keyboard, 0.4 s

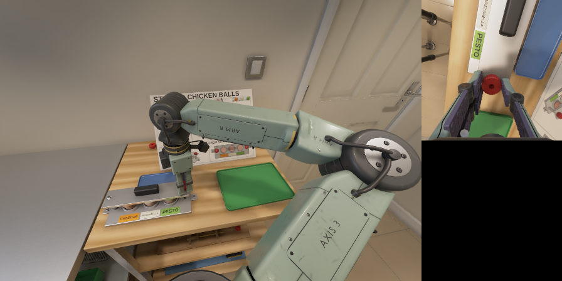R -86 391 296, 0 100 0, -40 0 92, 30. Base. Camera 476, 0 60 80, 100 0 0

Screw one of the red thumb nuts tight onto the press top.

> a1 r1 z14
